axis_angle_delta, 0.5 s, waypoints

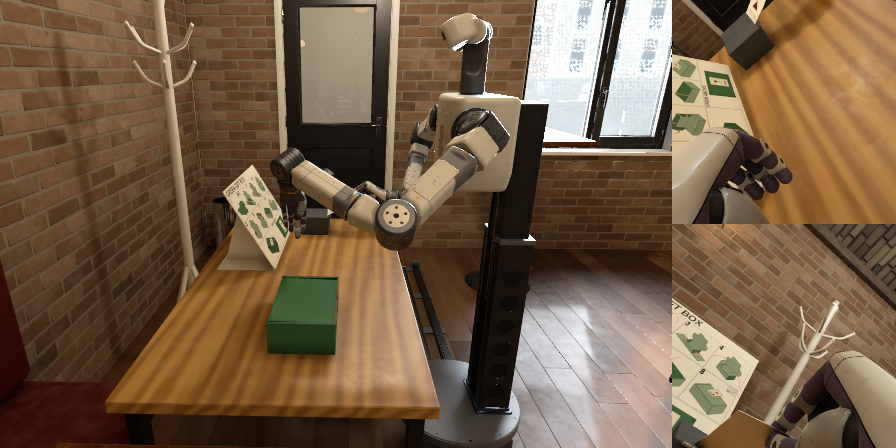R 397 -335 931, 90 -1 -43, 43 -1 90, 0, tips 15 40 124, 17 51 125, 6 45 63, -10 43 56, -22 42 51. L 551 177 979, 0 14 -99, 0 99 14, 50, tips 15 -14 124, 21 -79 125, 4 -79 125, -12 -80 122, -27 -82 109. Base. Camera 416 1364 1413, 2 -94 -33, -100 -2 0

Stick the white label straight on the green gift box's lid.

right position: -3.6 0.1 6.6; rotation: -0.02 -1.00 -0.01 5.0; gripper: 0.0; thumb: 0.1 0.8 -0.3; index: 0.1 -1.1 -0.4; middle: 0.0 0.0 0.0; ring: 0.0 0.0 0.0; little: 0.0 0.0 0.0
left position: 0.0 0.0 0.0; gripper: 5.0; thumb: 0.0 0.0 0.0; index: 0.0 0.0 0.0; middle: 0.0 0.0 0.0; little: 0.0 0.0 0.0
base: 0.0 0.0 0.0
